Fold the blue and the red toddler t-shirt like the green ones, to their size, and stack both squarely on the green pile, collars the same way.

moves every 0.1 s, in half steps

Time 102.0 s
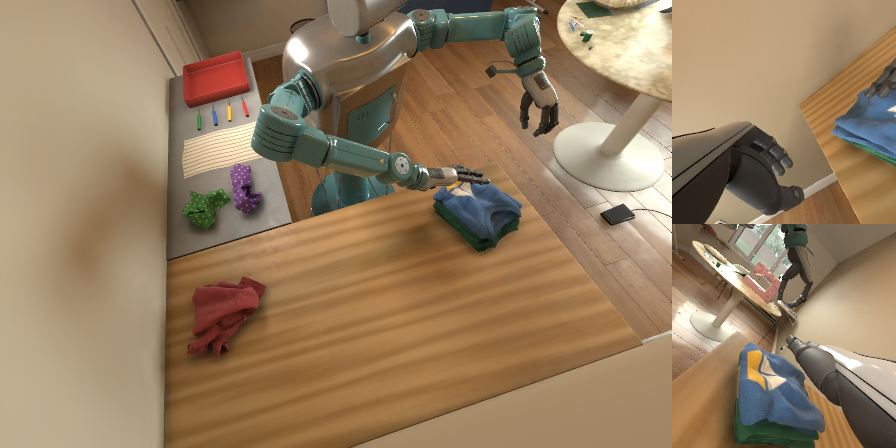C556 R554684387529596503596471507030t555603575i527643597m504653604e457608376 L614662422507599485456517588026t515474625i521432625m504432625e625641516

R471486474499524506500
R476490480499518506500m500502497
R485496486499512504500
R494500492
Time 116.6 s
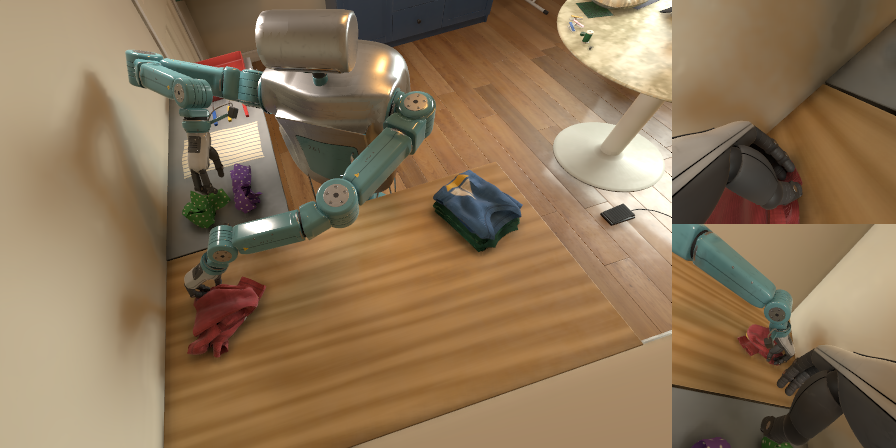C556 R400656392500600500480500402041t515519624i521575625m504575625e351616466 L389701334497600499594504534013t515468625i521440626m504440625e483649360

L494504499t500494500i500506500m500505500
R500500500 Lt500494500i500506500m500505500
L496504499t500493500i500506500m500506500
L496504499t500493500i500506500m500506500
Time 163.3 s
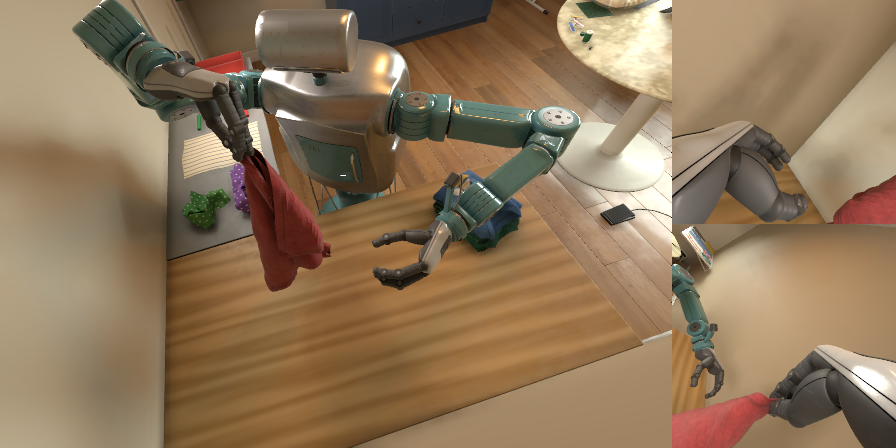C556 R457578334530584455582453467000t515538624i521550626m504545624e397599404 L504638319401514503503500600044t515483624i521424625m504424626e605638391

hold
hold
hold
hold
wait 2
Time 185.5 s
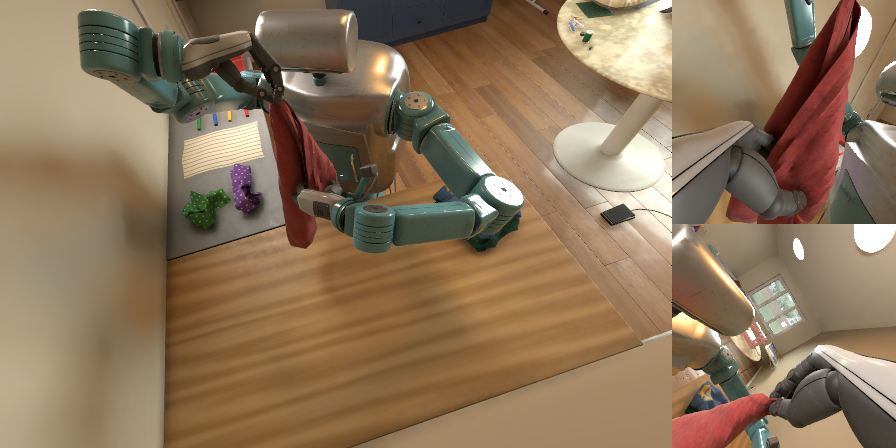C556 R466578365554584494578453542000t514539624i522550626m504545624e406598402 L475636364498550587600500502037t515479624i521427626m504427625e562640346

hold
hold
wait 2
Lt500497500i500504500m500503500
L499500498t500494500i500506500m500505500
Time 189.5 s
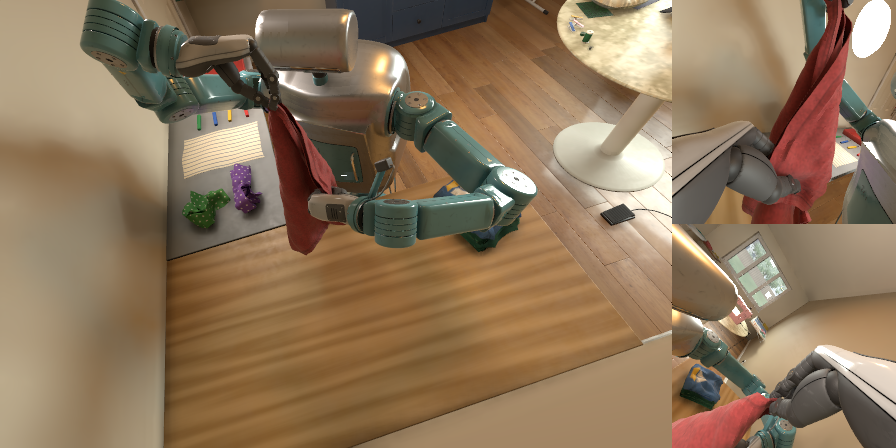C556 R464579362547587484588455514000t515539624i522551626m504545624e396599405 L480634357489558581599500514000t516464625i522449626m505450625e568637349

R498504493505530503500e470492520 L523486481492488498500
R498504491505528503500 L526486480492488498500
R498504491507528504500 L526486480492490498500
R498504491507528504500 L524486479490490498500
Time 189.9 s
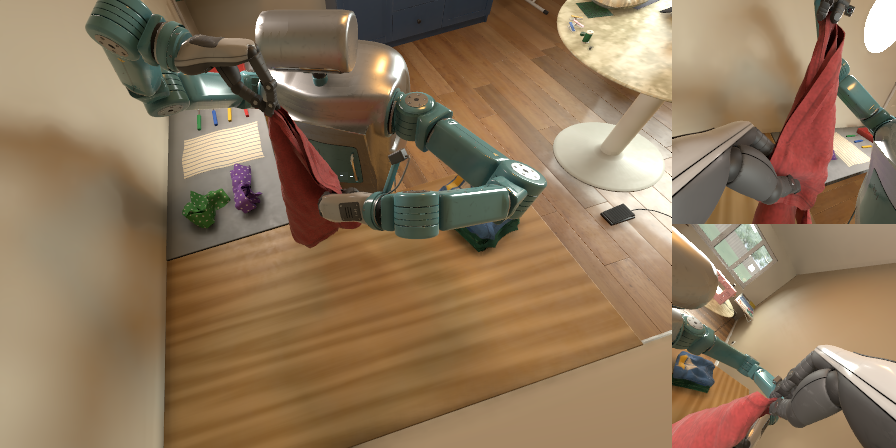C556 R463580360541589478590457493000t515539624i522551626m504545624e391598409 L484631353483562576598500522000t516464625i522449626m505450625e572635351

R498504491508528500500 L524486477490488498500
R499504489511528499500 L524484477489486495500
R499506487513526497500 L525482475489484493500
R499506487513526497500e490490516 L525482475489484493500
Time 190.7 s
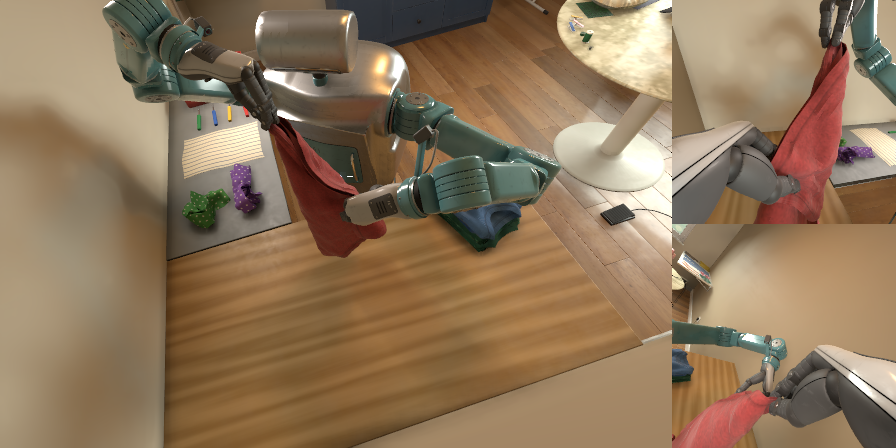C556 R462583355535592480578460452000t515539624i522551626m504545624e387594415 L495624341473575560590498543000t516463625i522448626m505450625e578630356

R499508487513526499500 L527478474489486493500
R500510490513526499500 L527478474489484493500
R500510490513526497500 L525478475489484493500
R500510490513526497500 L525478475489484495500
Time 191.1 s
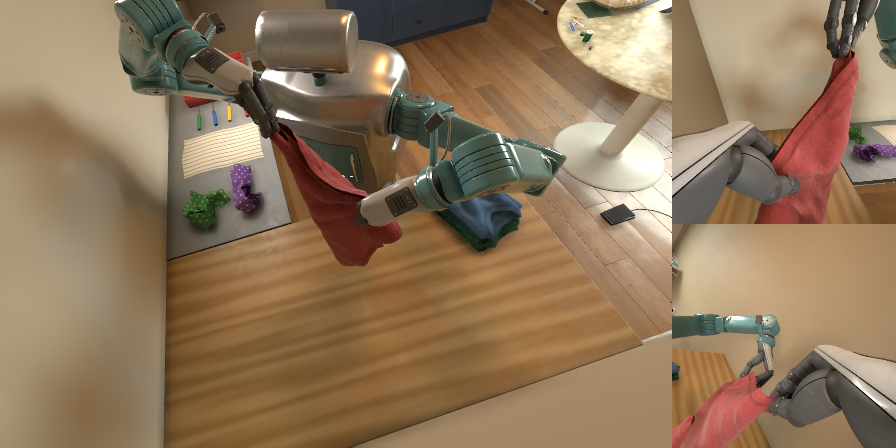C556 R462585353533593482566464435000t515539624i522551626m504544624e387591417 L500620335470581551585498553000t515463625i522448626m505450625e579626357

R500510490513526497500 L524478477489484495500
R502510492513526497500 L524478477489486493500
R502510492512526495500e504482517 L524478479489486493500
R501510494510526492500 L522480479489486495500
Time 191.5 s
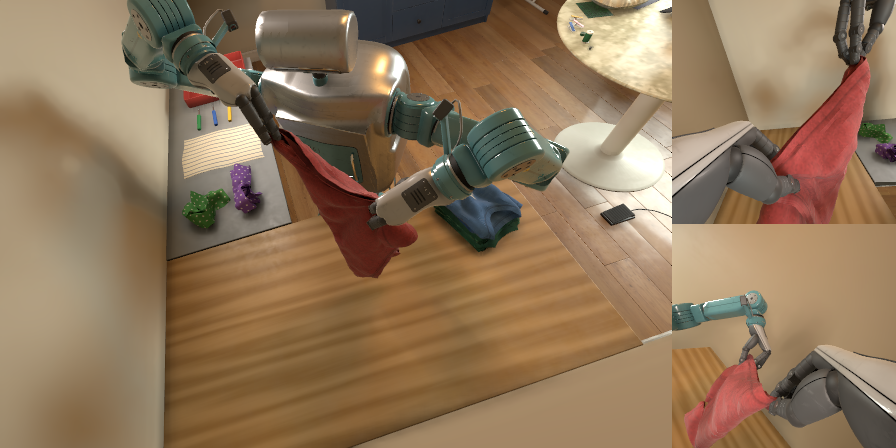C556 R462588351532593485551469420000t515539624i522551626m504544624e388588420 L505615330468585541578499562000t515463625i522448626m505450625e580624358

R501510494508526492500 L523480481488486497500
R503510495509528490500 L523478481488486497500
R503510495509528490500 L523476481486486497500
R503510497509526490500 L523476481486486497500
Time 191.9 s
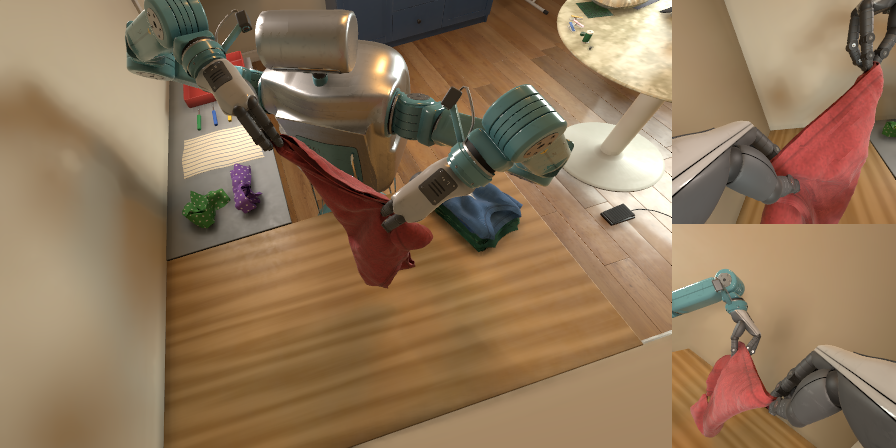C556 R463590350536592484532472410000t515539624i522551626m504544624e388585423 L510611325467589530572504570000t515463625i522448626m505450625e581622359

R505510497509526490500 L523478481487486495500
R505512495508526492500e505494503 L521478482489486495500
R507512496508526492500e508496500 L521478482488486497500
R507512498509526490500e508496500 L521478482486486497500
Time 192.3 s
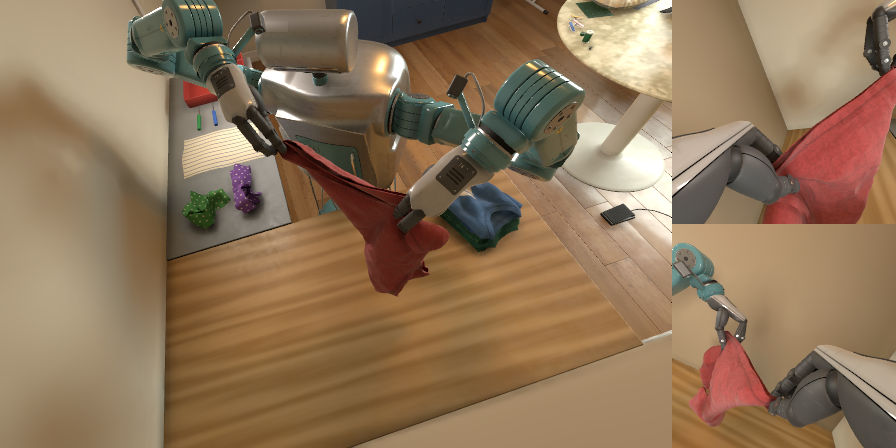C556 R464592349539590482513476404000t516539624i522551626m504544624e390583424 L514606321466592518564508576000t515463625i522448626m505450625e581620360

R507512498509526490500e509498496 L523476483486486497500
R508512500509526490500e508500492 L522476485488486497500
R508512500508528492500e511500490 L522476485489486495500
R508510500508526492500 L520478484489486495500
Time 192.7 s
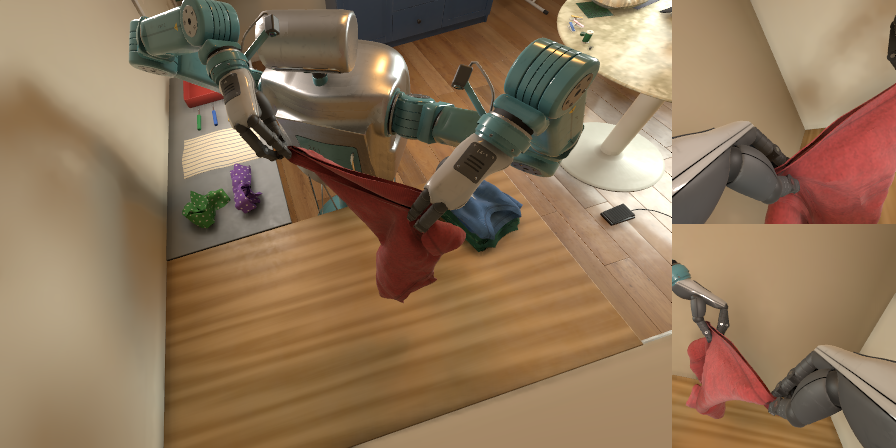C556 R466595349542588480492482402000t516539624i522551626m504544624e392583423 L519601317468594507557514581000t515463625i522449626m505450626e581617361

R508510500508520494500 L515482487490490498500
R504506501505514495500e507500496 L512488493492492498500
R502502500503508497500 L507494496
L502498499
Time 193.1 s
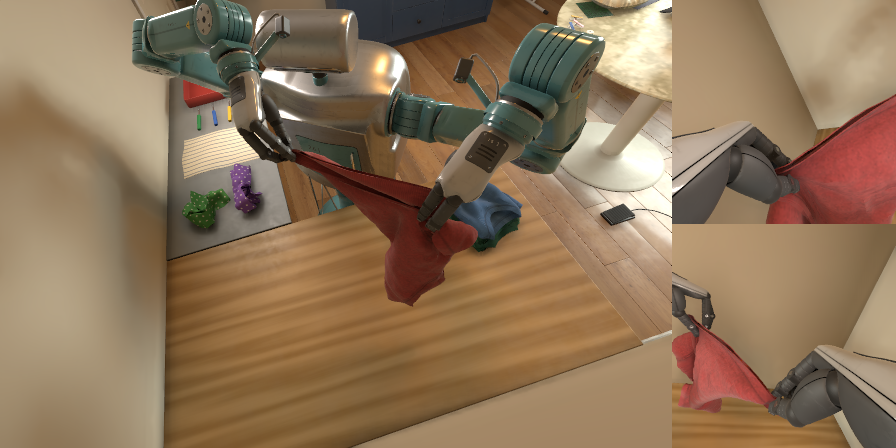C556 R468596348544587479480486403000t516539624i522551626m504544624e394583422 L521599314469595499552518584000t515463625i522449626m505450626e581616362

hold
hold
hold
hold
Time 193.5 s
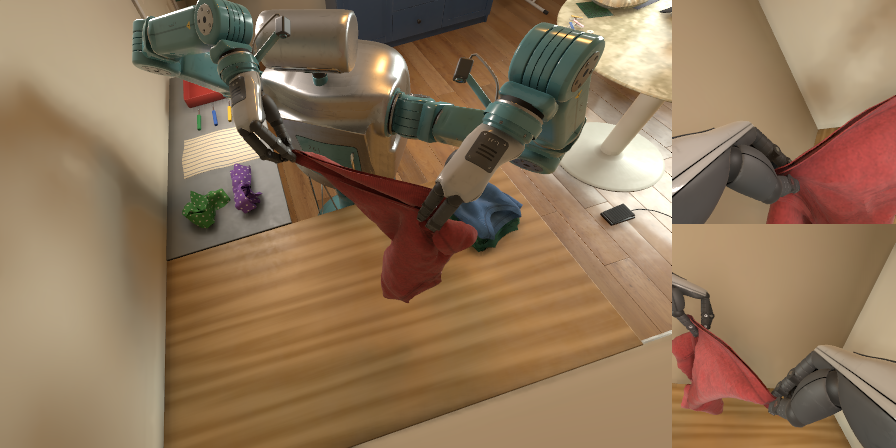C556 R468596348544587479480486403000t516539624i522551626m504544624e394583422 L521598314469595499552518584000t515463625i522449626m505450626e581616362

hold
hold
hold
hold
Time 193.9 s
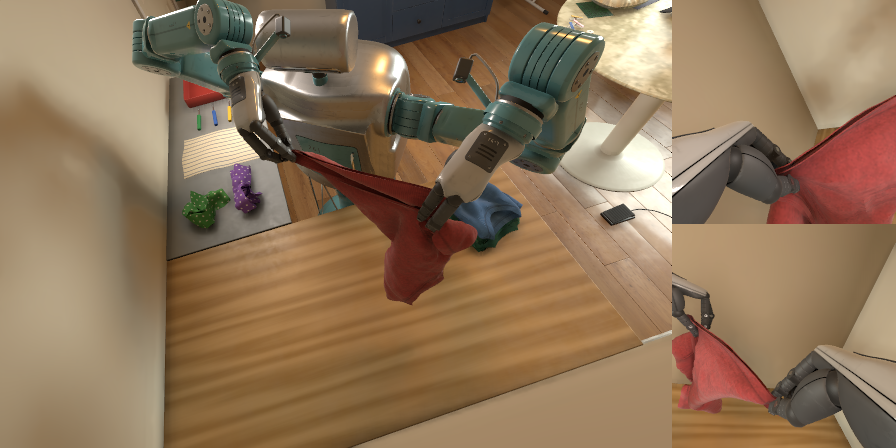C556 R468596348544587479480486403000t516539624i522551626m504544624e394583422 L521598314469595499552518584000t515463625i522449626m505450626e581616362

hold
hold
hold
hold
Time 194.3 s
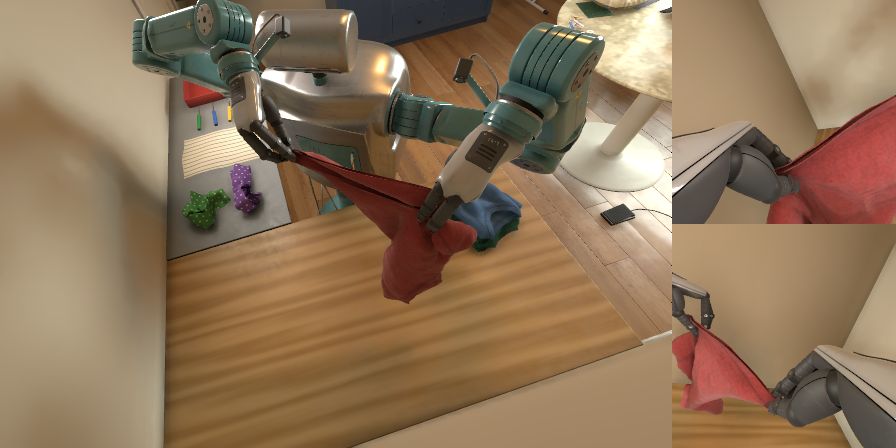C556 R468596348544587479480486403000t516539624i522551626m504544624e394583422 L521598314469595499552518584000t515463625i522449626m505450626e581616362

hold
hold
hold
hold
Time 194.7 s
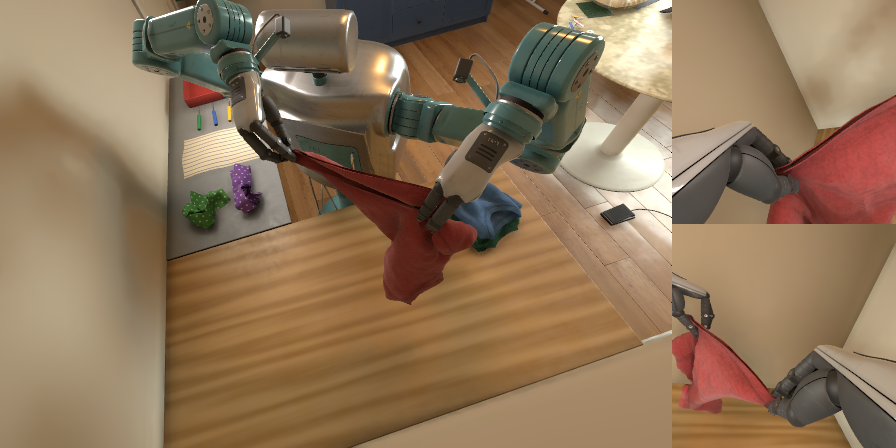C556 R468596348544587479480486403000t516539624i522551626m504544624e394583422 L521598314469595499552518584000t515463625i522449626m505450626e581616362

hold
hold
hold
hold
hold
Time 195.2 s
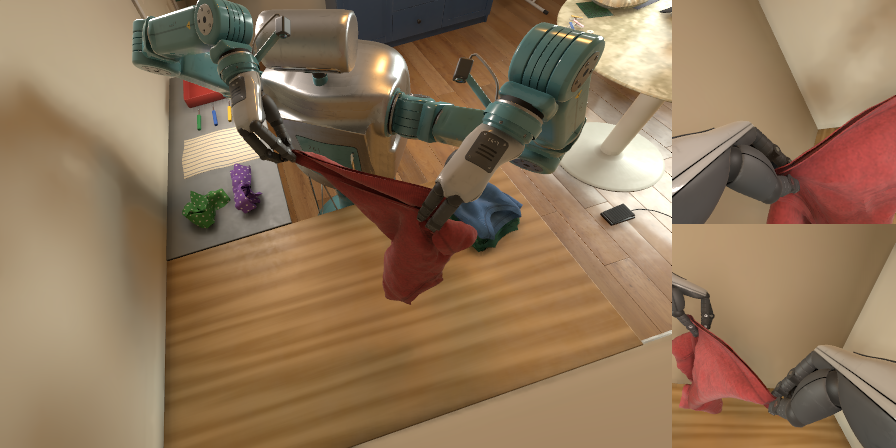C556 R468596348544587479480486403000t516539624i522551626m504544624e394583422 L521598314469595499552518584000t515463625i522449626m505450626e581616362

hold
R497500497 L499502496
R488508483 L490510481498500500500
R476518463500500502500 L478520464
R464530444 L466532444496500499500e485502486
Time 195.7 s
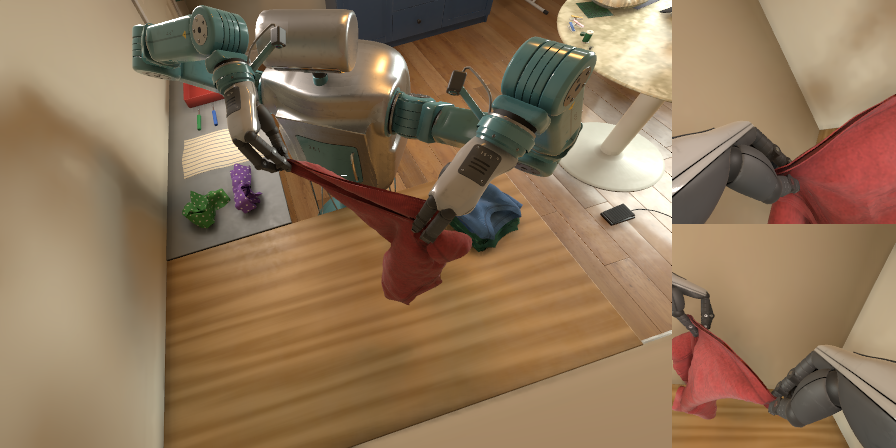C556 R465599343543588478480486403000t516539624i522551626m504544624e393584420 L518601309469595498552518583000t515463625i522449626m505450626e580616360

R457540434498502501500 L459540434496500501500
R457546434497502503500 L459546434496500501500
R461548439497502503500e488526481 L461550441494500501500
R468550447 L467552449494498501500
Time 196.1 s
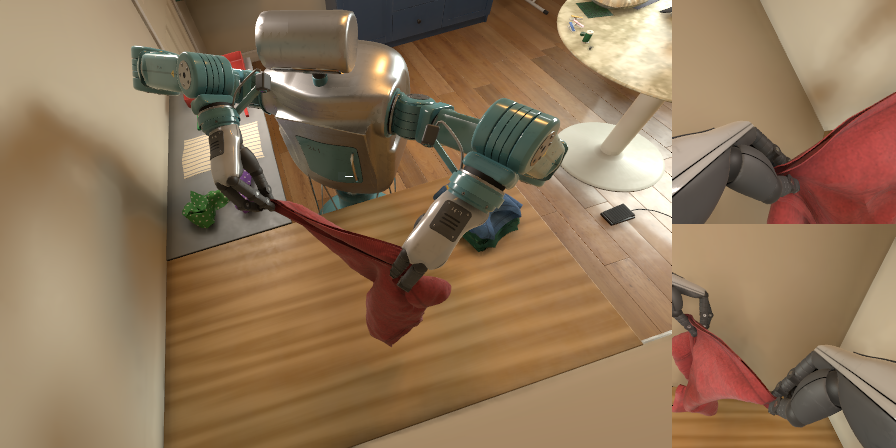C556 R456608330541588476479484404000t516539624i522551626m504544624e391591415 L509611297469595495552522583000t515463625i522449626m505450626e576619357

R472552456500502502500 L474554456494498501500
R476556465499502504500 L478558466494500501500
R482558473497502503500 L484560473494500501500
R489560485497502503500 L491562485494498501500
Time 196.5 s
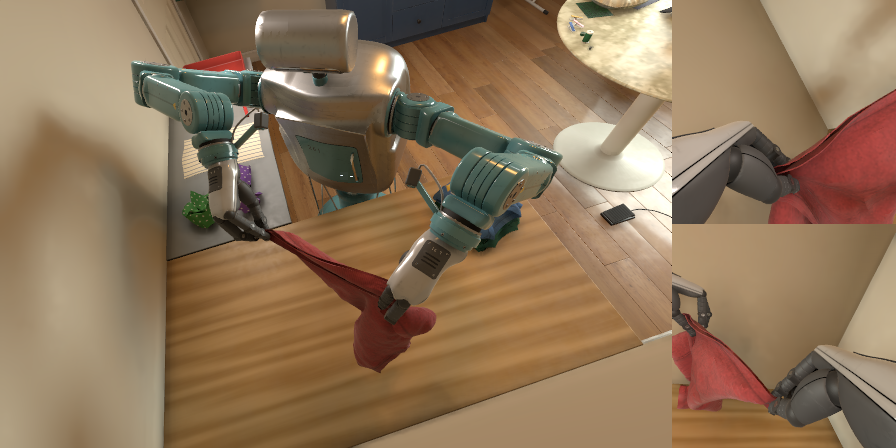C556 R452620323539588475477483404000t516539624i522551626m504544624e388596411 L505622290469595490551525582000t515463625i522449626m505450626e576624355

R493562494497504503500e491512496 L497564495494498501500
R500568502497504505500e489508501 L501568502494500499500
R504572509496504507500e492508500 L504572507494500499500
R507576514496504507500e495510497 L507578512494498499500
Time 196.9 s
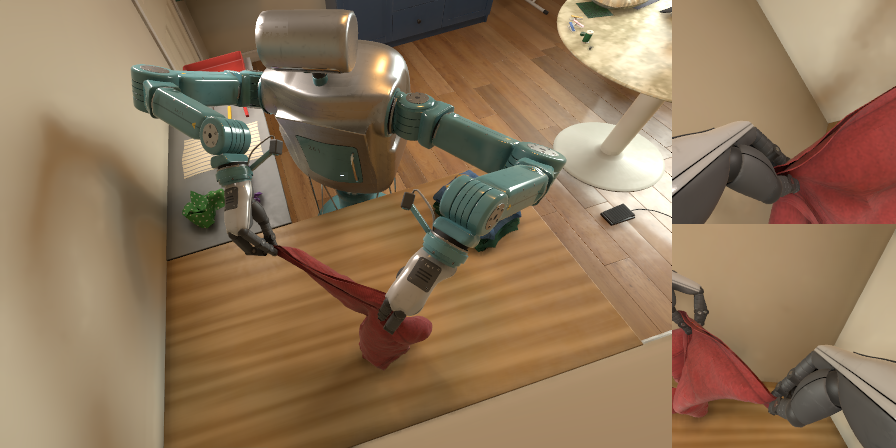C556 R452632324536589472475480405000t516539624i522551626m504544624e387599411 L505635290470594486551528581000t515463625i522449626m505450626e581630358

R509578515496504507500e498514491 L509580515494498499500
R510576517496504507500e501516488 L510578517495498497500
R512572519496504507500e503516486 L512576519495498497500
R513568522496502507500e508518483 L513572522494498499500
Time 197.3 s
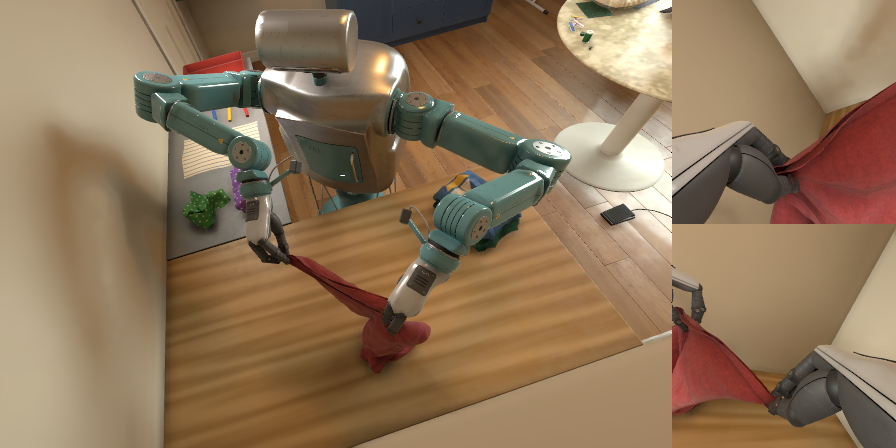C556 R455650327530590468474475407000t516539624i522551626m504544624e387602408 L508653294472594481550531581000t515463625i522449626m505449626e588635364

R515566524497502505500e506522483 L516570527494500499500
R518566527499500506500e509522482 L519568531494500499500
R521564532499500506500e515518481 L522568536496498499500
R524562537497502505500 L525564541496498499500
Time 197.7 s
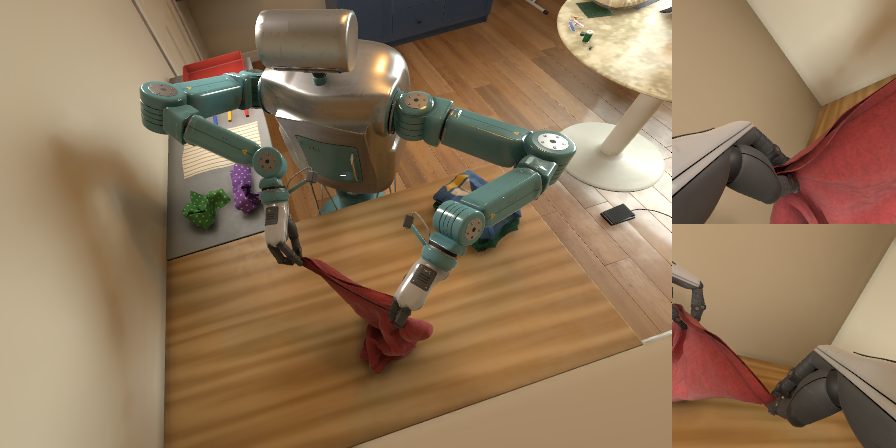C556 R458662332526590466474473407000t516539624i522551626m504544624e389606404 L511665299473593477550534580000t515463625i522448626m505449626e595638372

R525562539497502505500 L525566541496498499500
R526560537m501490494 L525566541494498499500
R525558539499500504500e526526478 L527564542
R525556539497502505500e532520477 L526562544496500499500
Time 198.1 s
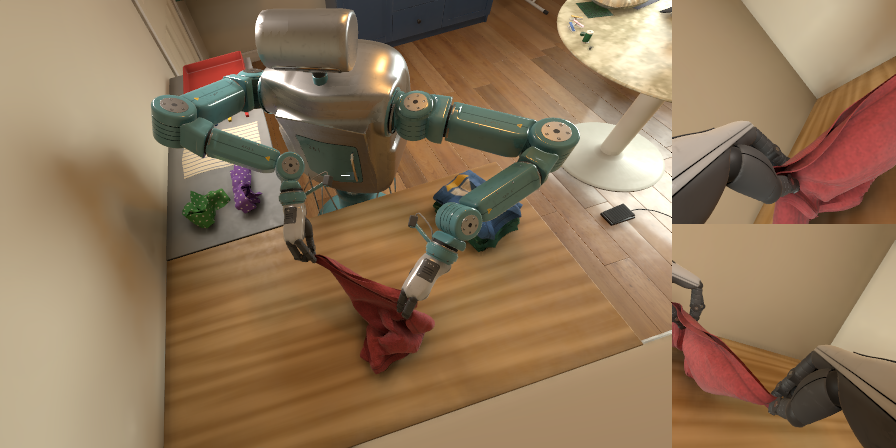C556 R464675340524590464474470408000t516539624i522551626m504544624e393612399 L516678307474593473549537579000t515463625i522448626m505449626e601638381

R525554539497502505500 L524560543497498497500
R526554537499502506500 L524560543497498495500
R523552539499502506500e530542477 L524558543497498495500
R527550542499502506500e525566475 L524558545497498495500
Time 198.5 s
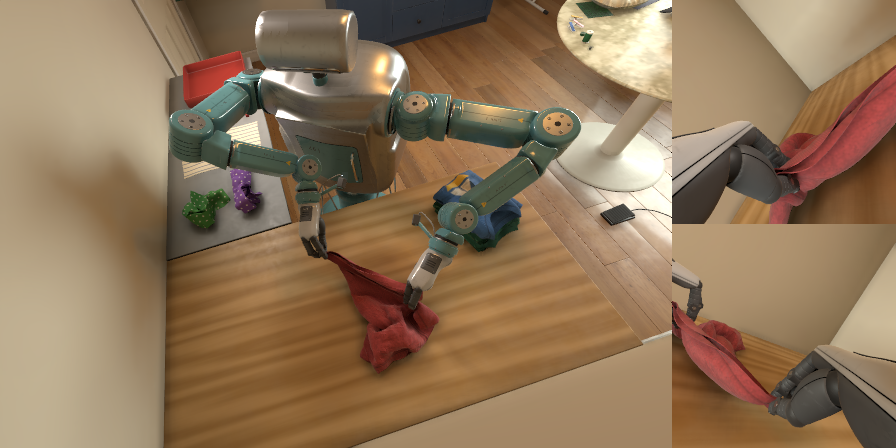C556 R470688350519590462474467409000t516539624i522551626m505544624e401619394 L522692317477592469549538578000t515463625i522449626m505449626e604638389

R527548542499500506500e520580478 L524554543499498496500
R521538532499500504500e514574485 L520544534499498496500
R513524522500502502500e510556492 L515530524
R507512512e503532497 L507516512
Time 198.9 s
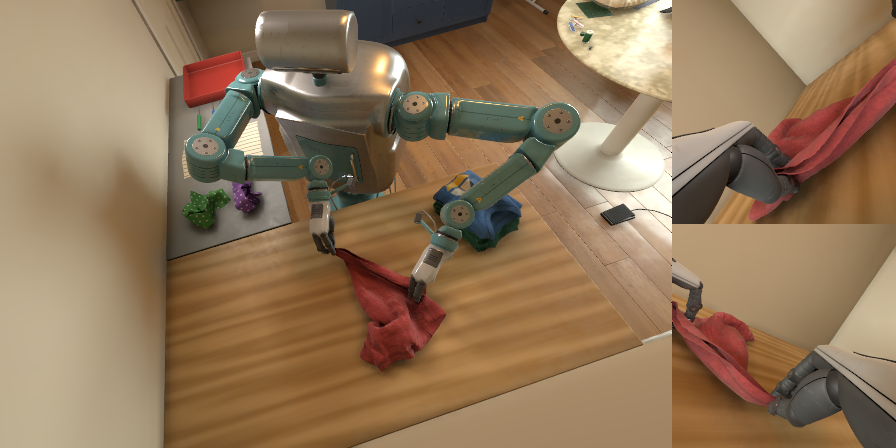C556 R474695356516591461475466410000t516539624i522551626m505544624e404634390 L526700324480593468549538579000t515463625i522449626m505449626e606638394

hold
hold
hold
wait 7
Lt505463481i496526487m500512493
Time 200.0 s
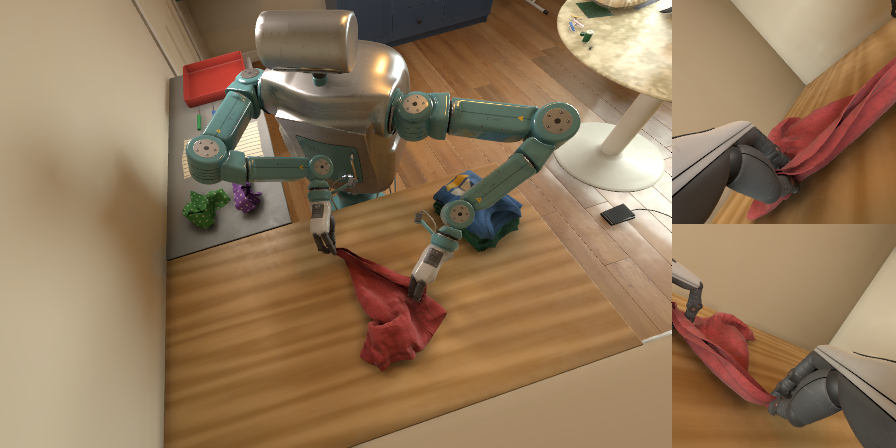C556 R474695356516591461474466410000t516539624i522551626m505544624e404635390 L526700324480593468549537579000t515463625i522449626m505449626e606638394

L500498500t502480491i498509496m499501497
Lt500503499i499490499m499486500
Lt500514500i499482500m498486500
L502498499t501517500i499481499m500483500
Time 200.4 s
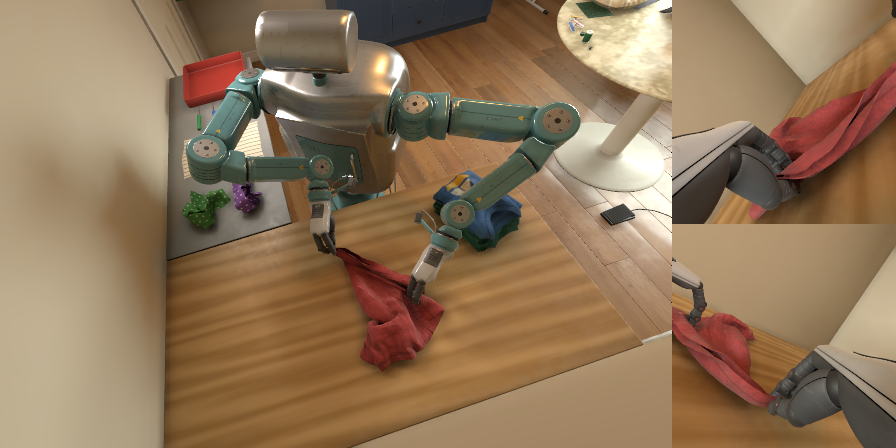C556 R474695356516591461474466410000t516539624i522551626m505544624e404635390 L527700324480593468549537579018t515469624i521436626m504436625e606638394

L500496500t500513500i500487499m500490500
Lt500504500i500496500m500496500
L500498500i500501500
L500498500
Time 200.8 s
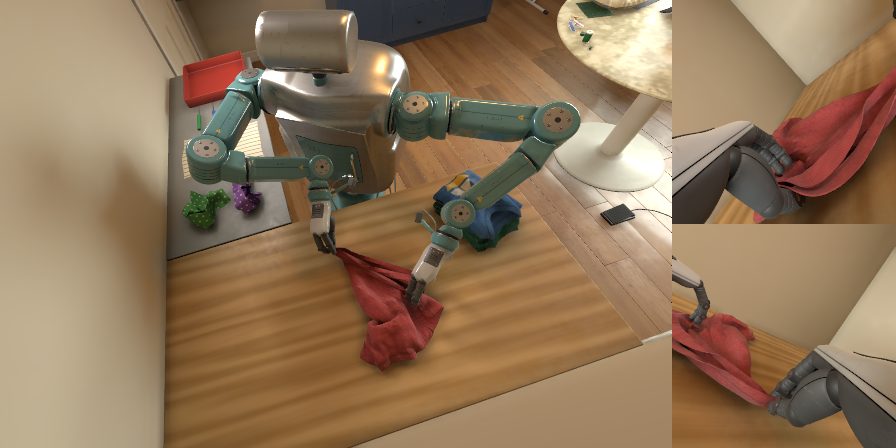C556 R474695356516591461474466410000t516539624i522551626m505544624e404635390 L527699324480593468549537579032t515477624i521429625m504430625e606638395

hold
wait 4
L497494503
L496486509
L495484511
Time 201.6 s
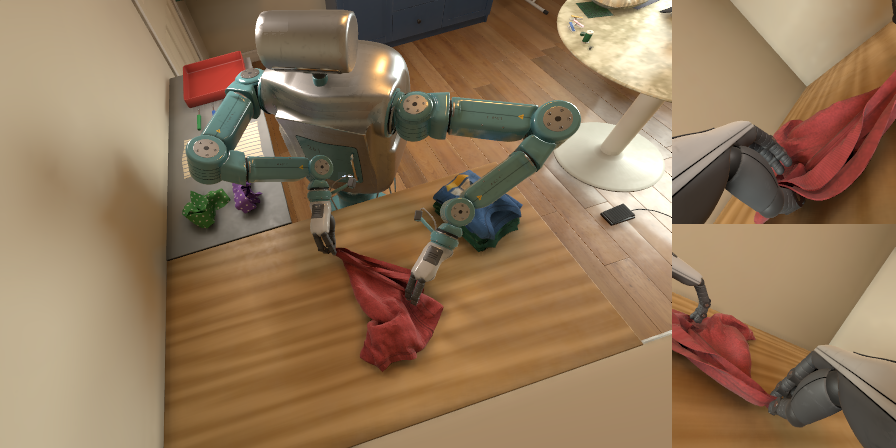C556 R474695356516591461474466410000t516539624i522551626m505544624e404635390 L526698325480593468549537579032t515477624i521430625m504430625e606637395

L495484511
L495484511
L495484511
hold
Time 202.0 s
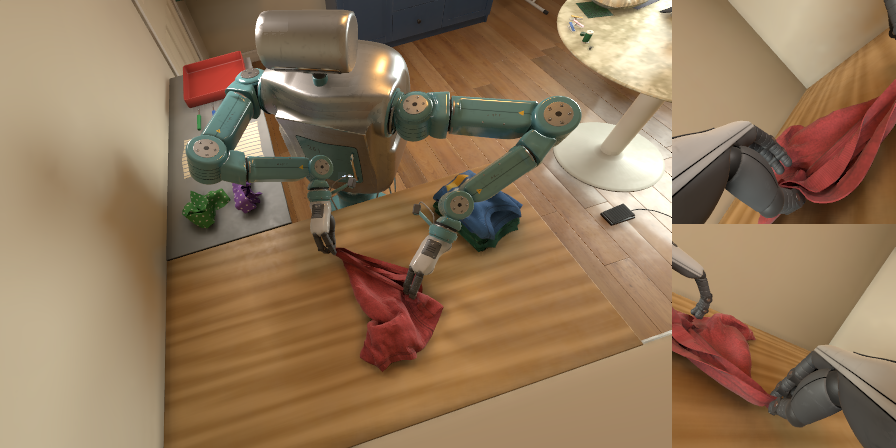C556 R474695356516591461474466410000t516539624i522551626m505544624e404635390 L525694327480593468549537579032t515477624i521430625m504430625e607636397

hold
hold
L500500500
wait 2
Lt500495500i500504500m500505500
L501502502
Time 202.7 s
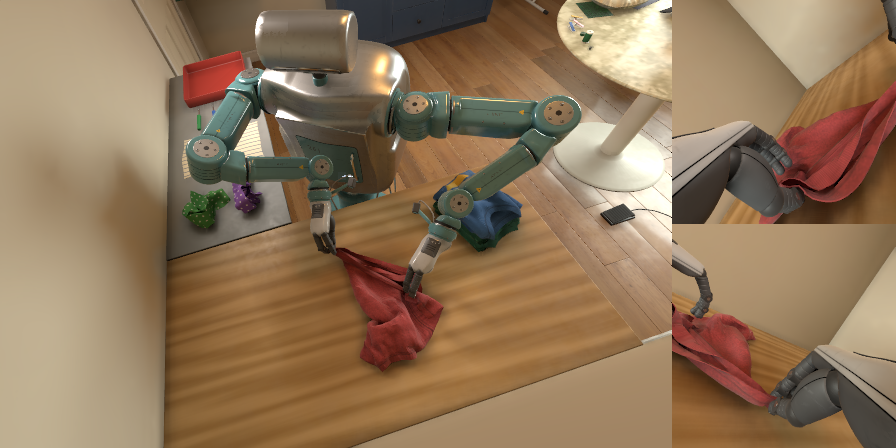C556 R474695356516591461474466410000t516539624i522551626m505544624e404635390 L525694327480593468549537579027t515475624i521432625m504433625e607636397

L501502504t500495500i500504500m500505500
L501502504t500496500i500504500m500505500
L501502504t500496500i500504500m500505500
L501502504t500496500i500504500m500505500
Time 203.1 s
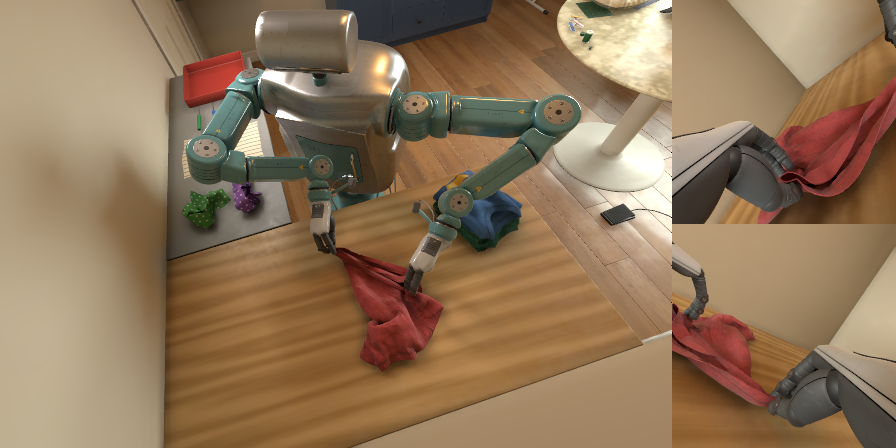C556 R474695356516591461474466410000t516539624i522551626m505544624e404635390 L525695328480593468549537579016t515469624i521437625m504439625e607636398

L501502502t500496500i500504500m500505500
L501502502t500496500i500504500m500505500
L501502502t500496500i500505500m500506500
L501502504t500496500i500505500m500506500
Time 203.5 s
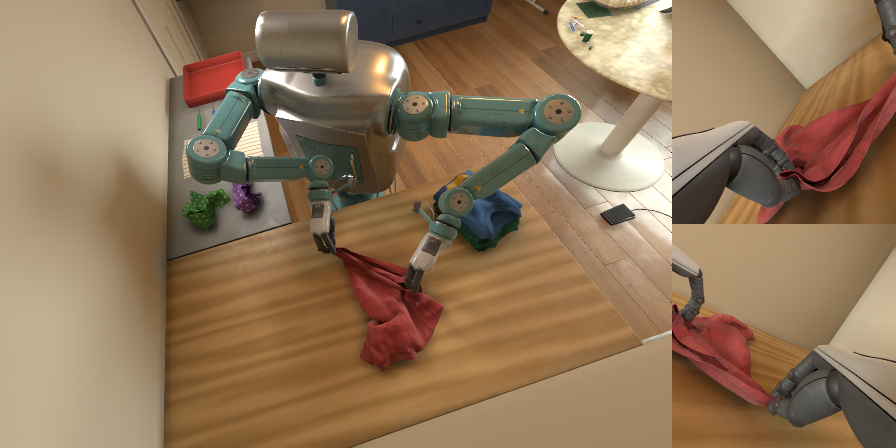C556 R474695356516591461474466410000t516539624i522551626m505544624e404635390 L526695329480593468549537579006t516465624i521442625m504445626e607636398

L501502504t499496500i500505500m500506500
L501502504t499496500i500505500m500506500
Lt500495500i500505500m500505500
Lt500495500i500506500
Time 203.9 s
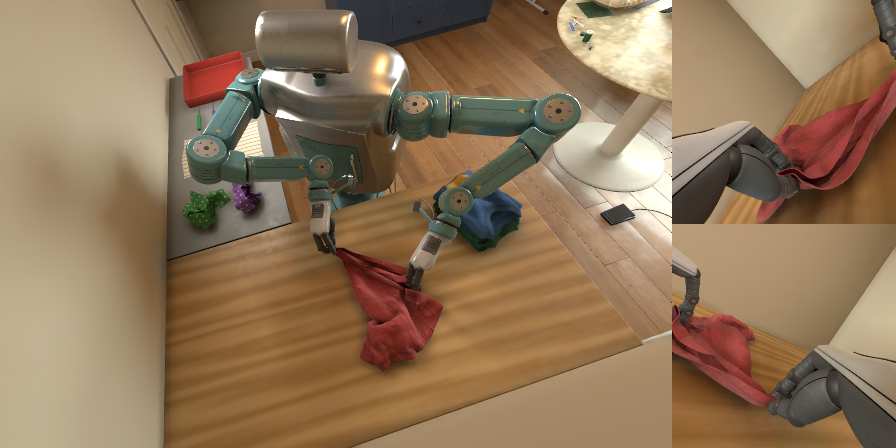C556 R474695356516591461474466410000t516539624i522551626m505544624e404635390 L526695330480593468549537579000t515462625i521447626m504450627e607636399

Lt500493500i500506499
Lt501490497i500507498m500505498
Lt502474489i498516493m501510494
Lt505461479i497526487m502515491
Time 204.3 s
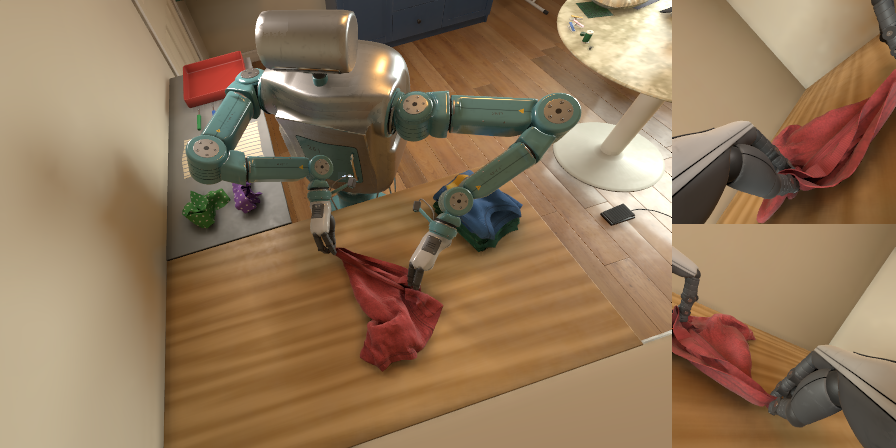C556 R474695356516591461474466410000t516539624i522551626m505544624e404635390 L526695330480593468549537579000t514462625i518448626m504452626e607636399

Lt506457475i498529484m502515490
Lt507457476
Lm502514491
R500498500 L499498498
R499488498500500498500e487510503 L496488491502502500500
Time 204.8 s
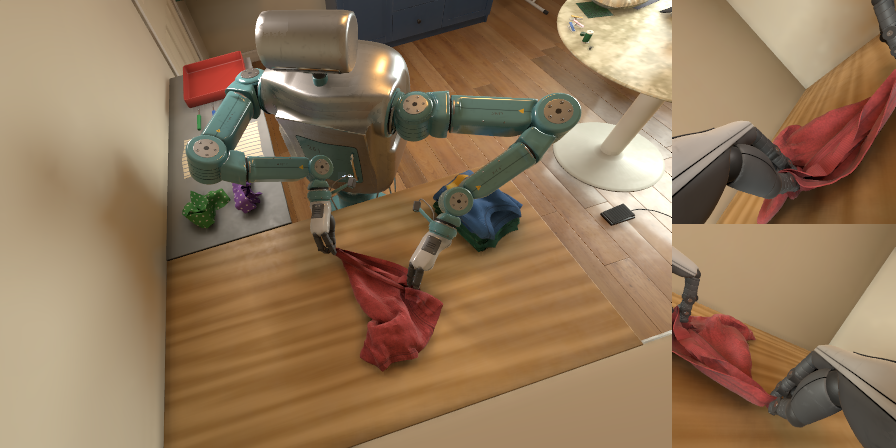C556 R474695356516591461475466410000t516539624i522551626m505544624e404635390 L526695329480593468549537579000t516461625i521448626m504453625e607636399

R497472495503500497500e476514506 L495476480504502499500
R496460491505500495500 L489460469506504499500
R495450488506500493500 L487450462506504499500
R495444488504500491500 L485446459506506499500
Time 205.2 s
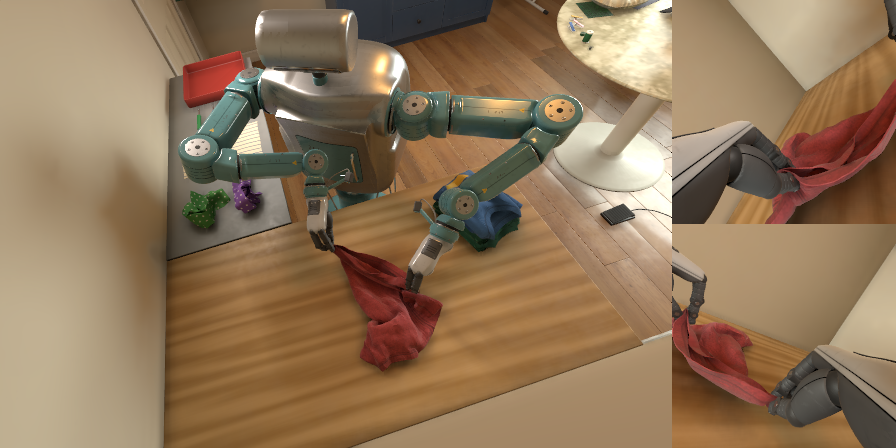C556 R473687354520591464473470409000t516539624i522551626m505544624e399635392 L524688324479594473551534579000t516461625i521448626m504453625e606634395

R495444488504500491500 L485446459508506500500
R495446486504500491500e479470509 L487446460508504502500
R495446486506500491500 L487448460508504502500
R497444489506500493500 L485448461508506500500
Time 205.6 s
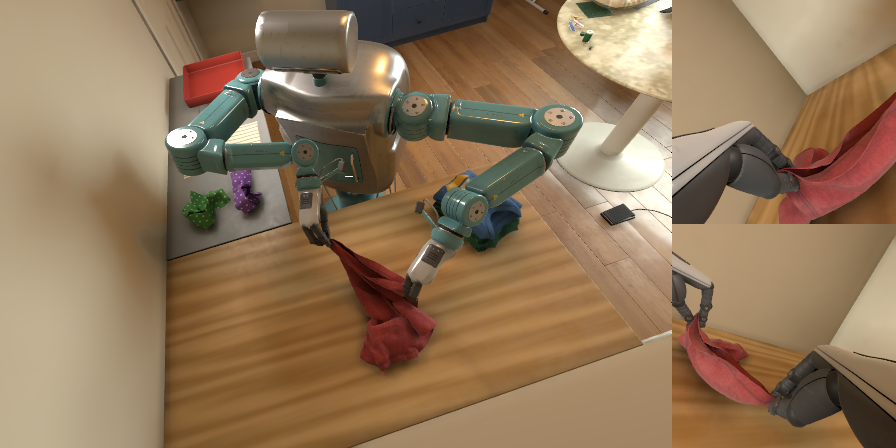C556 R472675352526591468472475407000t516539624i522551626m505544624e394629394 L521677315478595479554530579000t516461625i521448626m504453625e603636387

R495446488504500493500 L484448463508506500500
R496460491504500493500 L489458470506504501500
R497474495 L493472480504502501500
R499486498 L497488489
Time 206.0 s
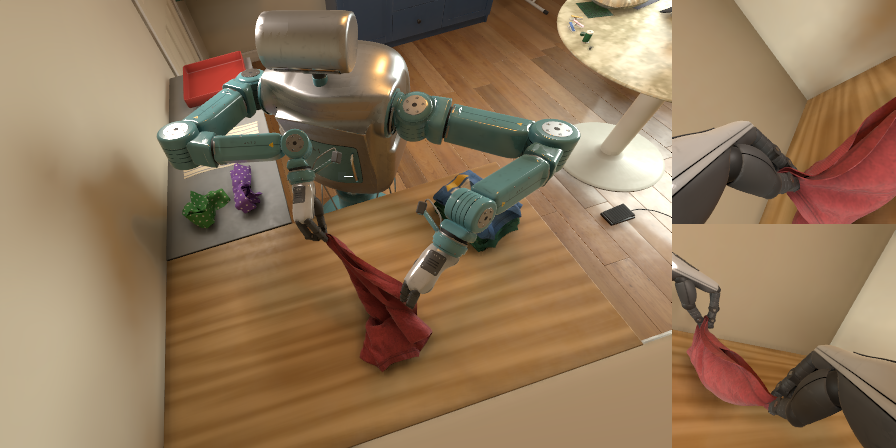C556 R472667350530591470471479407000t516539624i522551626m505544624e392626396 L518668309478596484556526578000t516461625i522448626m504454625e600638380

hold
hold
hold
hold
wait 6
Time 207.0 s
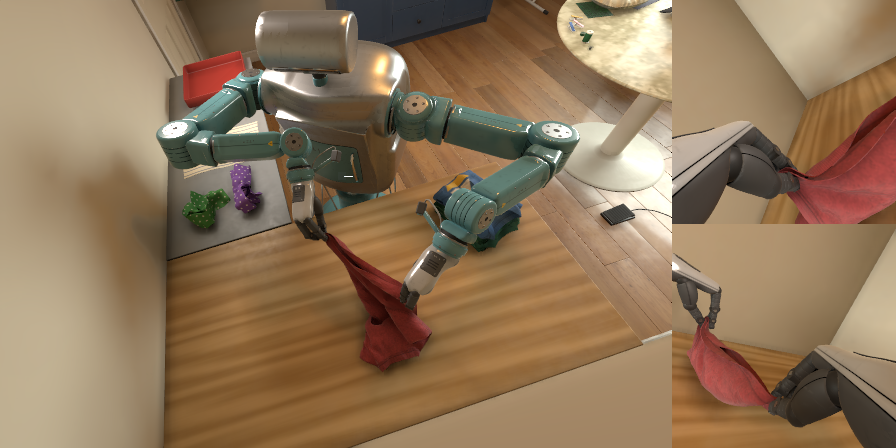C556 R472666350530591470470479407000t516539624i522551626m505544624e392626396 L518667309478596484556526578000t516461625i522448626m504454625e599638379

R502484500501500496500e499488504 L503482497502502500500
R506466501501500494500 L504464491504504501500
R510448502502502492500 L504446484504506501500
R514438503502502490500 L505438481506506499500
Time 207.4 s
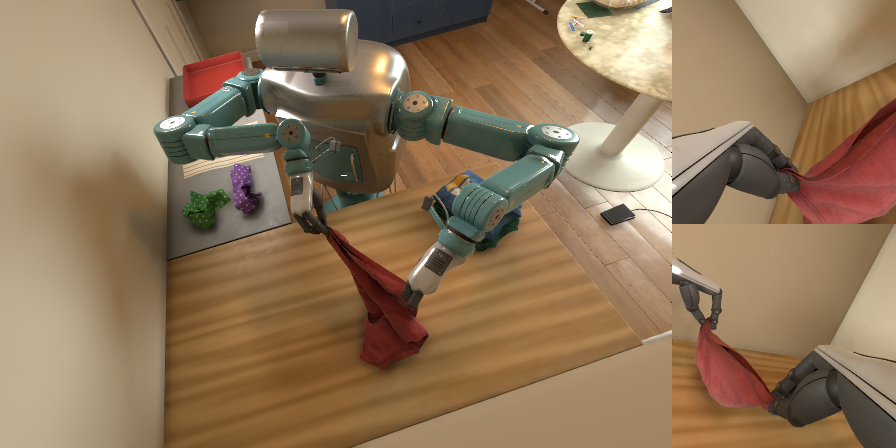C556 R473658350534589471469481407000t516539624i522551626m505544624e392623396 L519659306477596487559524577000t516461625i522448626m504454625e598638377

R518432502502502490500 L507430481506506499500
R519430505502502490500e514466503 L509430482506506501500e479490468
R521432505503502488500e517464504 L509432482506506501500
R523434508503502488500 L508432483506508499500
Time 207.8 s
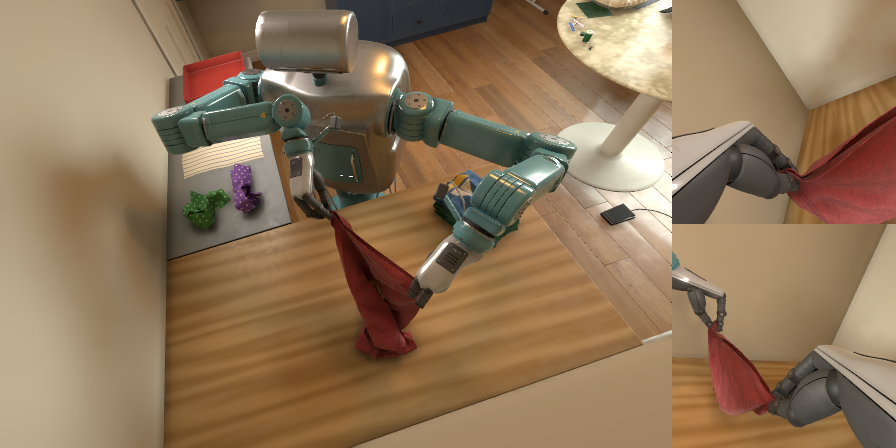C556 R478643351540587472466485407000t516539624i522551626m505544624e394616397 L520644303476597493562521576000t516461625i522448626m504454625e593636370

R523436506503502488500 L506434485506508499500
R523438506500504490500 L508436485506506501500
R525440508500504490500 L510438486506504501500
R529440509500502490500 L509440488504504499500
